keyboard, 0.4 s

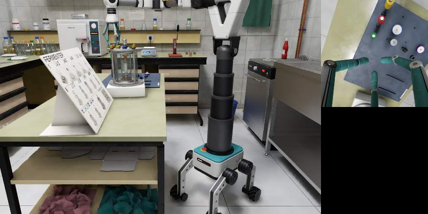R -322 98 1709, 1 100 0, 100 -1 -7, 32, tips 0 -23 199, 20 12 200, -19 11 199. Base. Camera 1157, 0 30 95, 100 0 0

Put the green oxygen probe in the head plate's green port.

> a19 f17 w36 q2
